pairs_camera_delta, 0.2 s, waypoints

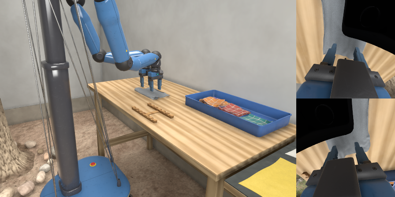R 52 -69 1513, 1 94 34, 84 -19 51, 54. L -15 -104 1613, 1 94 35, -84 20 -50, 55. Base. Camera 478, 1 -95 -32

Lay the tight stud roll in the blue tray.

R: position x=-21 y=+2 z=-6 rotation rx=-0.7 ry=-0.3 rz=+0.8 grip=+4 | L: position x=-17 y=+5 z=-13 rotation rx=-0.4 ry=-0.3 rz=+0.6 grip=+5 | base forward=+0 left=+0 turn_left=+0.0
